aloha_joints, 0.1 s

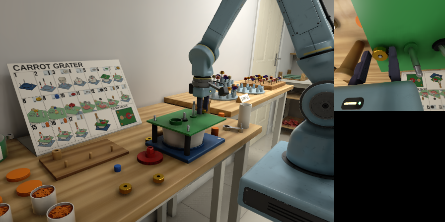R joints -1 20 5 132 -12 32 -5, 424 29 107, 1 0 -100, -10 99 0, 37. Torso joints 507. Camera -3 691 328, 64 -72 -28, -75 -67 2
[-0.009, 0.353, 0.087, 2.296, -0.214, 0.564, -0.092, 0.51, 0.507]

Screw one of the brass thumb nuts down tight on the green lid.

[0.099, 0.346, 0.212, 2.321, -0.313, 0.557, -0.479, 0.51, 0.507]
